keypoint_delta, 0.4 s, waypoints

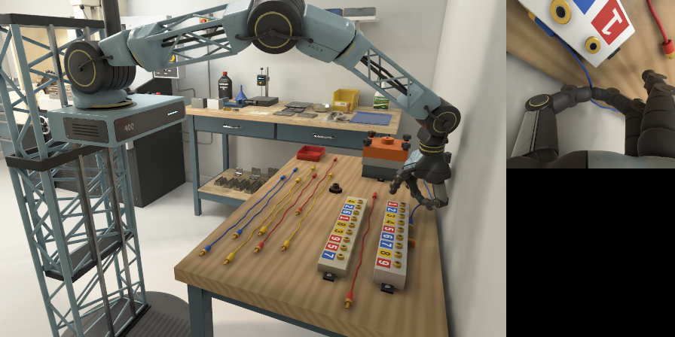R 496 439 895, 15 97 20, -31 -15 94, 0, tips 0 -9 157, 30 97 176, 0 9 160, -30 96 176. Base. Camera 1350, 0 35 94, 100 0 0

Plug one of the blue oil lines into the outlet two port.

R501483498500500497497499505t500511493i500498501m500482488r500498501 B500500500
